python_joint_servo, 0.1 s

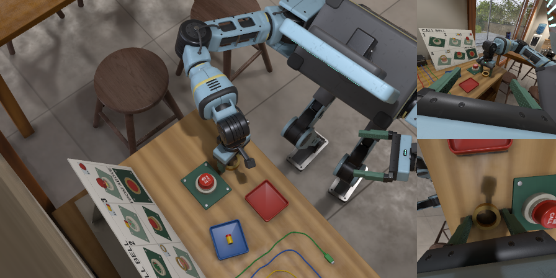R joints 146 33 -95 100 -76 91 -22, 538 -139 817, 0 0 -100, 100 -3 0, 68. L joints 94 46 4 141 -81 76 14, 395 165 1054, 45 -87 -20, -89 -44 -10, 110. Torso joints 198. Base. Camera 1127 283 2481, -32 -28 -90, -64 77 -1
right.servo_j([2.540, 0.575, -1.666, 1.742, -1.333, 1.592, -0.379])
right.gripper.move(0.068)
left.servo_j([1.638, 0.800, 0.072, 2.458, -1.413, 1.323, 0.242])
left.gripper.move(0.110)
torso.move(0.198)
base.move(0.000, 0.000, 0.000)

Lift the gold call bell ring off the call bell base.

right.gripper.move(0.074)
